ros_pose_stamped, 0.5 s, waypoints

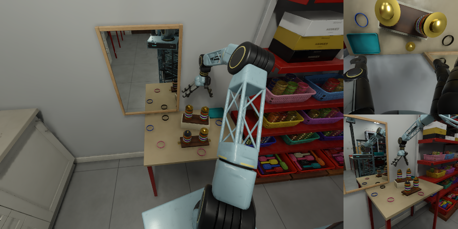R 813 -344 243, 1 3 -100, 30 95 3, 152, tips 0 -93 176, 30 125 157, 0 90 178, -30 125 157. Base. Camera 16 175 956, 66 -24 -71, -34 -94 0
pose: {position: {x: 0.8134, y: -0.3436, z: 0.2428}, orientation: {x: 0.154, y: 0.988, z: 0.014, w: 0.004}}
gripper: {position: 0.1523}
thumb: {thumb_x: 0.0000, thumb_y: -0.0934, thumb_z: 0.1760}
index: {index_x: 0.0303, index_y: 0.1248, index_z: 0.1569}
middle: {middle_x: 0.0000, middle_y: 0.0905, middle_z: 0.1782}
ring: {ring_x: -0.0303, ring_y: 0.1247, ring_z: 0.1570}
base: {forward: 0.0000, left: 0.0000, turn_left: 0.000}

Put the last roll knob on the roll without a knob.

pose: {position: {x: 0.8520, y: -0.3500, z: 0.0646}, orientation: {x: 0.155, y: 0.988, z: 0.013, w: 0.008}}
thumb: {thumb_x: 0.0000, thumb_y: -0.0931, thumb_z: 0.1762}
index: {index_x: 0.0303, index_y: 0.1241, index_z: 0.1572}
middle: {middle_x: 0.0000, middle_y: 0.0901, middle_z: 0.1776}
ring: {ring_x: -0.0303, ring_y: 0.1249, ring_z: 0.1570}
